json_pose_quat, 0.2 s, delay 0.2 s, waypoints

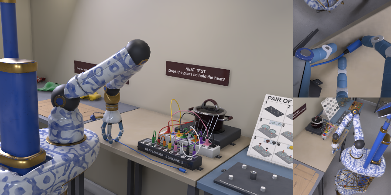R 324 -37 20, -1 -3 -100, 94 33 -2, 41, tips 0 -19 147, 41 24 147, -17 10 147. Base. Camera -832 -868 590, 84 48 -24, 50 -87 4
{"arm": {"position": [0.324, -0.037, 0.020], "rotation": [0.002, 0.579, 0.815, -0.016], "gripper": 0.041, "thumb": [0.000, -0.019, 0.147], "index": [0.041, 0.024, 0.147], "middle": [-0.017, 0.010, 0.147]}, "base": [0.000, 0.000, 0.000]}

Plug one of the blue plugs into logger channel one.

{"arm": {"position": [0.324, -0.037, 0.016], "rotation": [0.002, 0.584, 0.812, -0.016]}}
